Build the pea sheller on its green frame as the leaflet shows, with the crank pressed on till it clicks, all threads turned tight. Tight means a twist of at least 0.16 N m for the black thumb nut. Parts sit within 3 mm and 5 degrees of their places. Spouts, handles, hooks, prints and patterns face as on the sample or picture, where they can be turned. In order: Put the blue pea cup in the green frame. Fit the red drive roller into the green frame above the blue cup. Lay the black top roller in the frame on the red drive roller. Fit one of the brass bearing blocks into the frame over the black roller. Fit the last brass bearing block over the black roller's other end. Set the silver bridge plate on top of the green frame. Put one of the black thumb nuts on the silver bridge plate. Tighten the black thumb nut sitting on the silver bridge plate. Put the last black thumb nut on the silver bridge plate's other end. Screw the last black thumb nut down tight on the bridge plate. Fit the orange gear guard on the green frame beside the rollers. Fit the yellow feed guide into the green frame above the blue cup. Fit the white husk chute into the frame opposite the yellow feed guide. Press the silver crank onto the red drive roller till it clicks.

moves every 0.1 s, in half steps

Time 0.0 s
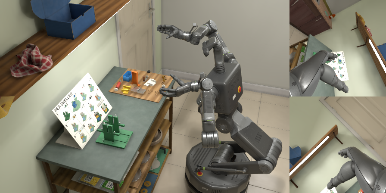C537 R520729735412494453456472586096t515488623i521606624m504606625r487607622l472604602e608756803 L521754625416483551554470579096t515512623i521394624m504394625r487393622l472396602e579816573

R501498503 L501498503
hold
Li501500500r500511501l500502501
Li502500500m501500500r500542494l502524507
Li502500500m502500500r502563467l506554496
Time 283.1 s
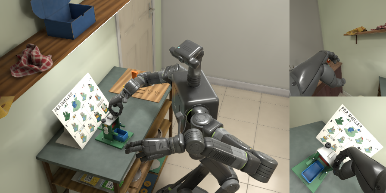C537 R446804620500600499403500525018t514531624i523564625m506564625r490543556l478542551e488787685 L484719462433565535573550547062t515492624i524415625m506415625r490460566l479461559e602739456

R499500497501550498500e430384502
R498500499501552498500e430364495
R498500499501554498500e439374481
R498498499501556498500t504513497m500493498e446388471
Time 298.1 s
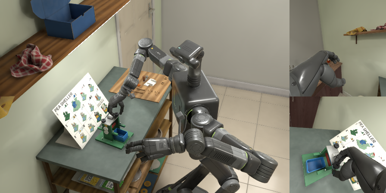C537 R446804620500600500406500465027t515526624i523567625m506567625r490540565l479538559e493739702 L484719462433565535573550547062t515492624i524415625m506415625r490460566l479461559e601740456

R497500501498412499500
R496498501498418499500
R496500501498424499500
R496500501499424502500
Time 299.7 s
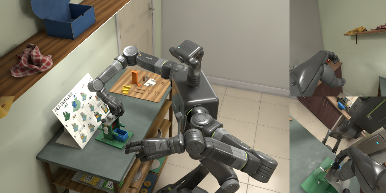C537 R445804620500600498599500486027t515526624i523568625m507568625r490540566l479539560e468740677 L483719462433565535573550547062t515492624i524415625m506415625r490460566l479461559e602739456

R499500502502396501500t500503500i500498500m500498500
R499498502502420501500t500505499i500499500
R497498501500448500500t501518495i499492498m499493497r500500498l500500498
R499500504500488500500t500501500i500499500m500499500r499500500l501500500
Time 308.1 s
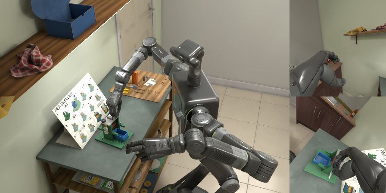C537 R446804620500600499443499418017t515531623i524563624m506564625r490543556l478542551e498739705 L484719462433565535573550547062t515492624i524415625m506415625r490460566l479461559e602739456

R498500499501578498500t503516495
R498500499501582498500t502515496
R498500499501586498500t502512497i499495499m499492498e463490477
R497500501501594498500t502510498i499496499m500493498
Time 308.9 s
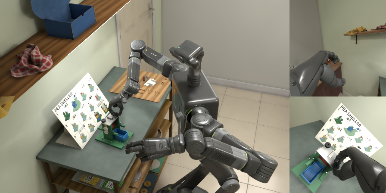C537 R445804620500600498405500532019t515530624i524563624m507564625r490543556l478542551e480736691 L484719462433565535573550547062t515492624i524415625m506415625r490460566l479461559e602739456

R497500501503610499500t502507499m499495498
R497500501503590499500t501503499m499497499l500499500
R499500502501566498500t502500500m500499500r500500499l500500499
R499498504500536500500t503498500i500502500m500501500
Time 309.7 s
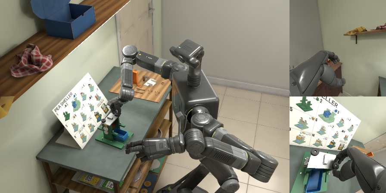C537 R445804620499600499439500579024t515527624i524566625m506567625r490542556l478542551e467737676 L484719462433565535573550547062t515492624i524415625m506415625r490460566l479461559e602739456

Ri500499500
hold
R499500502501490498500
R499502502500474500500t500499500i500501500m500501500r500499502l500499501e510490514
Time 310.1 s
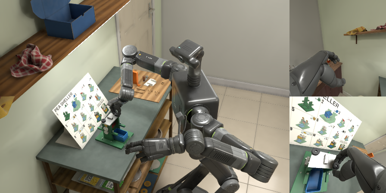C537 R445804620500600500437500578024t515527624i524565624m506567625r490542556l478542551e468737676 L484719462433565535573550547062t515492624i524415625m506415625r490460566l479461559e602739456

R499502504500446500500
R499500504498422499500l500499501
R501500504498400499500i500501501r500500502l501498503
R501498504499390502500i500502501r500499506l501499505e584504594
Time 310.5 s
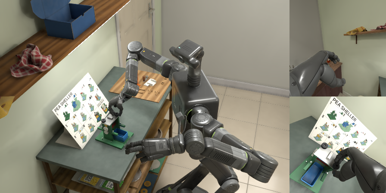C537 R445805620501600499405501531026t515526624i524567625m506568625r490541559l478540554e475736687 L484719462433565535573550547062t515492624i524415625m506415625r490460566l479461559e602739456

R501500503499386502500
R499498502499386502500r500500504l500500502
R497498501498394499500r500500502l500500502
R497500501498404499500t500499501r500500502
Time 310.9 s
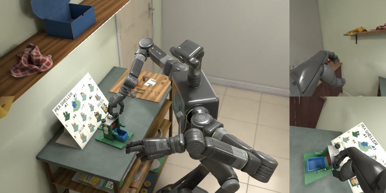C537 R446805620501600500406501467026t515526624i524568625m506568625r490541564l478539557e493739702 L484719462433565535573550547062t515492624i524415625m506415625r490460566l479461559e602739456

R496500501498412499500e540500524
R496500501497418501500l501500501
R496498501497422501500r500500501l501500501
R497500501499424502500
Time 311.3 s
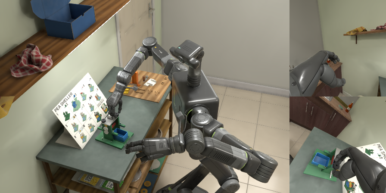C537 R446804620500600500443500418027t514525625i524568625m506566625r490541566l479539559e498739705 L484719462433565535573550547062t515492624i524415625m506415625r490460566l479461559e601739456

R497500501500422500500
R498502499500420500500m500502501
R499502497500418500500m500503501
R501502498500406500500
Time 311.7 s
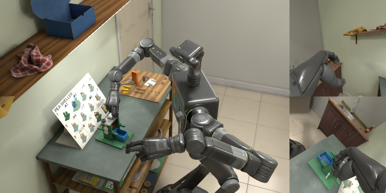C537 R445804621499600499493499400028t514525625i524568625m506568626r490541566l479539559e494739703 L484719462433565535573550547062t515492624i524415625m506415625r490460566l479461559e601739456

R499502497501394498500
R498500499500384500500m500500499e424498438
R496500499500382500500
R498498499500382500500m500499500
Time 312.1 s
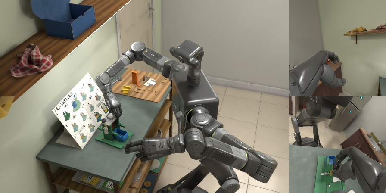C537 R445804620500600499564499423028t514525625i524568625m506568625r490541566l479539559e480740692 L484719462433565535573550547062t515492624i524415625m506415625r490460566l479461559e602739456

R498500499500382500500e430502419
R497500501499380502500
R497500501501382503500e445490418
R499500502502386501500
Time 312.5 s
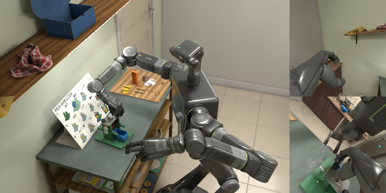C537 R445805620500600499600500492027t514525625i524568625m506568626r490541566l479539559e468740677 L483719462433565535573550547062t515492624i524415625m506415625r490460566l479461559e602739456

R499498502502394501500t501503500i500498500m500498500e469486441
R499500502502416501500t501505499m500498499
R499500502501442503500t502515496i499493498m500493497r500500498l500500499
R499500504500480500500t500501500i500499500m500499500r500499500l500500501
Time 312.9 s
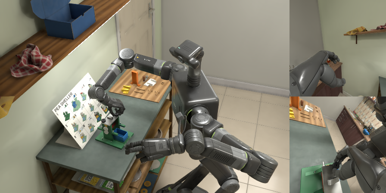C537 R445805620500600499591500542019t516530624i524564625m506564624r490541565l479539559e463738668 L483719462433565535573550547062t515492624i524415625m506415625r490460566l479461559e602739456

R501500504500514500500t500510497i499495499m500496499r500500499l500500499
R499500504500554500500t501520493i499491497m500492497r500500497l500500497e511500523
R499500502500582500500t502524492i499489497m500490496l501500497
R501498503500602500500t503520493i499492497r500500497l501501497
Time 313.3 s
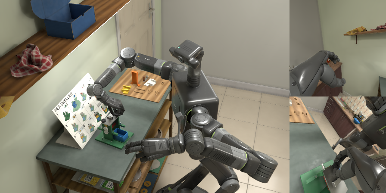C537 R445805620500600500600500505016t512532623i524562625m506564625r490540563l479539556e465739672 L483719462433565535573550547062t515492624i524415625m506415625r490460566l479461559e602739456

R501498503500612500500t505518494i498493498r500500497l501501498e540510568
R502498501498616499500t508515496i498495499m499493498l500500498
R500498500498618499500t509512497i498497499m499494498r500500497l500500498e560500579
R501498498498618499500t511509498i499498499m499495498l500500498
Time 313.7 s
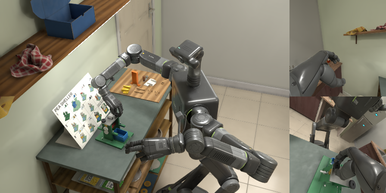C537 R445805621500600500574500433016t508532623i524562625m506565625r490540559l479540554e474741686 L484719462433565535573550547062t515492624i524415625m506415625r490460566l479461559e601739456

R499498497500618500500t512506499i499499500m500496499r500501497l500501498
R500500500500618500500t511504500i499500500m500497499e581494574
R499498502500618500500t511503500m500498499r500501499
R501498503498606499500t511501501i498501500m500499500r500501501l500500501
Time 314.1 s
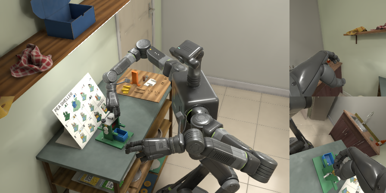C537 R446805621501600500506500400018t511531624i524561624m506566625r490541557l478541552e488739699 L484719462433565535573550547062t515492624i524415625m506415625r490460566l479461559e601740456

R496498499497594501500i499502501r500501502
R494500498500586500500t506503500m500495499l501499502
R490500499502582501500t499502499i500502500m500495498
R493502502502578501500t498501499i500501500m500496499
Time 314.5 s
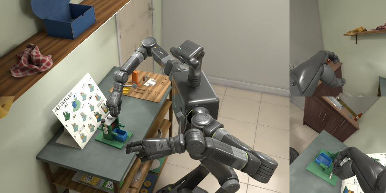C537 R446804620500600500451500413019t515531624i523563625m507566625r490542559l479540554e497739705 L484719462433565535573550547062t515492624i524415625m506415625r490460566l479461559e601740456

R494502504500576500500t499501500i500501500m499498500r500499501l500500501
R494502506501578498500t501504499i499500500m499497499
R494502506503584499500t501506498i500498499m499494497r499500500l500501500
R494502506502588501500t500497501i500500501m499495499r500498504l501498503
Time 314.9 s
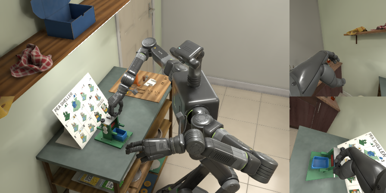C537 R446804619501600499414500449015t516535623i523562624m507568626r490541560l479540554e497740705 L484719462433565535573550547062t515492624i524415625m506415625r490460566l479461559e601740456

R494502506502596501500i501501501e441486461
R494502506503608499500m498494499
R495502509503616499500m498493498r500500502l500500502
R497504509503618499500m498492498e403490406
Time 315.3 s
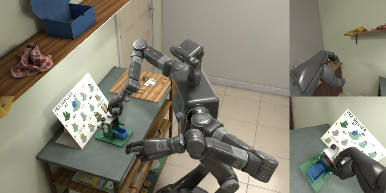C537 R445804619500600498402500517019t515530625i523560625m507568627r490539564l479538558e483737695 L484719462433565535573550547062t515492624i524415625m506415625r490460566l479461559e602739456

R497502508503602499500m499492497e420490412
R498502506505562497500i501507502m499491497r500501501l500501501
Ri501510502m499489496
Ri502513503
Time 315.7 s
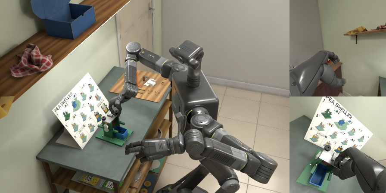C537 R445804619499600498414500551017t515530625i522556623m507569627r490540566l479539559e473736684 L483719462433565535573550547062t515492624i524415625m506415625r490460566l479461559e601739456

Ri502514503m498487495
R499500502500500500500i503515504
R499500502i503516503m498486494
Ri503518504m498485494
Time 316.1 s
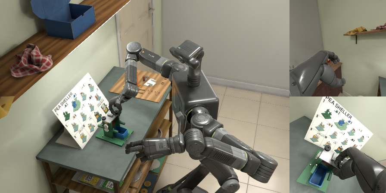C537 R445804619499600497414500551018t515530625i522557623m507568627r490540566l479539559e473736684 L484719462433565535573550547062t515492624i524415625m506415625r490460566l479461559e601739456

Ri504519503m498484493
Ri504520504
Rt500496500i505525503m498487493
Ri505527503
Ri505529503m498487493
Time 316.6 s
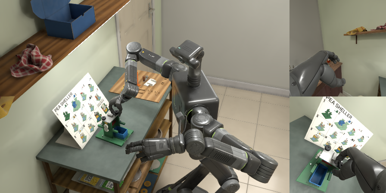C537 R445804619499600498414500550021t515528625i522559623m507569626r490540566l479539559e473736684 L484719462433565535573550547062t515492624i524415625m506415625r490460566l479461559e601739456

Ri506530503m498485493
Ri506530503m497484492
Ri505520500
Ri505518500m498485493
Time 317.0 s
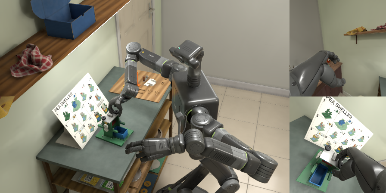C537 R445804619499600498414500551030t515526625i523572626m506569625r490540566l479539559e473736684 L484719462433565535573550547062t515492624i524415625m506415625r490460566l479461559e602739456

Ri506517500m498484492
R497496503i506516500
R497492501503500497500i506515501
R497482501506500496500t500495500i506521500m498490494
R497468501
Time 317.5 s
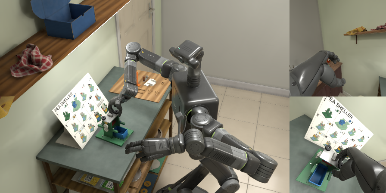C537 R445804619501600499414501550030t515526625i523572626m506570625r490540566l479539559e473736683 L483719462433565535573550547062t515492624i524415625m506415625r490460566l479461559e601739456

R497460509502502501500i507521499m498490494
R496456524i507517499
R502472532i502500500m501500500
R501486534i496485500m502510504
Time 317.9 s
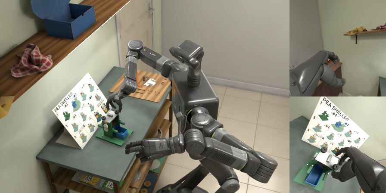C537 R445797623501600500414501551040t515521625i529591625m504562620r490540566l479539559e476733687 L484719462433565535573550547062t515492624i524415625m506415625r490460566l479461559e601739456

R498494525i495483500m502511505
Ri496488500m501508503
Ri498495500
R497500501
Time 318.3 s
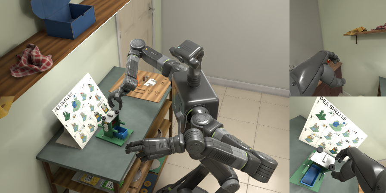C537 R445796626501600500414501551038t515521625i524574626m506573625r490540566l479539559e479734690 L484719462433565535573550547062t515492624i524415625m506415625r490460566l479461559e601739456

hold
R499500502500498500500
R499500502500486500500
R499500502500468500500e525500525
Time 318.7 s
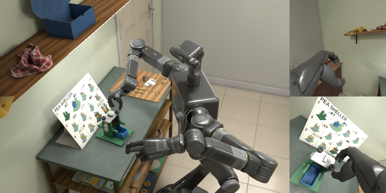C537 R445796626501600500412500548038t515521625i524574626m506573625r490540566l479539559e479734690 L484719462433565535573550547062t515492624i524415625m506415625r490460566l479461559e601739456

R497500501500440500500
R499500502498416499500
R499500504498402499500
R499500504498396499500
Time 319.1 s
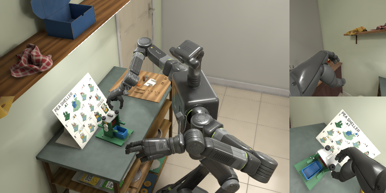C537 R445797626501600501400501501038t515521625i524574626m506573625r490540566l479539559e492737701 L484719462433565535573550547062t515492624i524415625m506415625r490460566l479461559e601739456

R497498501498398499500
R497498501498404499500e556512529
R496498499497408501500
R496500501497412501500
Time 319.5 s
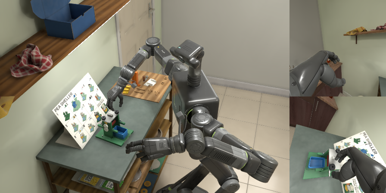C537 R445796626501600501421502439038t515521625i524574626m506573625r490540566l479539559e503740708 L484719462433565535573550547062t515492624i524415625m506415625r490460566l479461559e601739456

R497500501498412499500
R497500501498412499500
R496498499498410499500
R498500499498406499500
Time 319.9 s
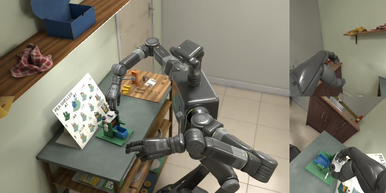C537 R445796626501600501461501408038t515521625i524574626m506573625r490540566l479539559e501741707 L484719462433565535573550547062t515492624i524415625m506415625r490460566l479461559e602739456

R498500499498398499500
R498500499498390499500
R498500499498386499500
R498500499500388500500
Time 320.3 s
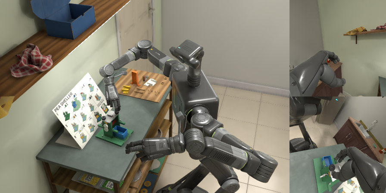C537 R445796626501600500529500404038t515521625i524574626m506573625r490540566l479539559e488741699 L484719462433565535573550547062t515492624i524415625m506415625r490460566l479461559e602739456

R498500499500394500500e427494433
R498500499500406500500
R497498501501428498500
R499498502501454498500
